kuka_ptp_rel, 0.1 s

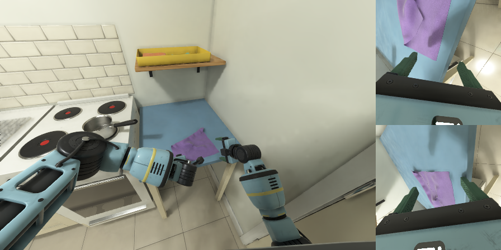R joints 33 9 -7 97 21 -65 82, 593 -205 852, 69 26 -67, -65 -18 -74, 98. L joints 96 6 -118 91 37 -76 31, 513 18 822, 62 12 -77, -74 -21 -64, 93. Torso joints 475. Base. Head -3 40. Camera 152 -4 1404, 76 -4 -64, -5 -100 0

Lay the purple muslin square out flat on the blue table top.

R: PTP_REL {A1 0.05, A2 -0.01, A3 -0.01, A4 -0.29, A5 0.04, A6 0.13, A7 -0.06}
R: GRIP(96.6)
L: PTP_REL {A1 -0.11, A2 -0.06, A3 -0.02, A4 -0.26, A5 0.04, A6 0.17, A7 -0.11}
